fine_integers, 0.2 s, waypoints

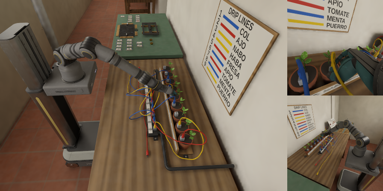R 687 -162 920, 45 39 -80, 72 -69 7, 7, tips 18 26 90, 15 53 92, 5 38 53. Base. Camera 477 -878 1613, 4 71 -70, 100 -5 0
68686,-16240,92030,-25824,-11267,-8955,685,1768,2586,8997,1544,5280,9223,537,3783,5286,0,0,0

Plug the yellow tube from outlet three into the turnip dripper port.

67949,-16937,93397,-25822,-11275,-8961,1299,1569,2186,8997,1488,5734,9125,537,3783,5786,-1,15,0
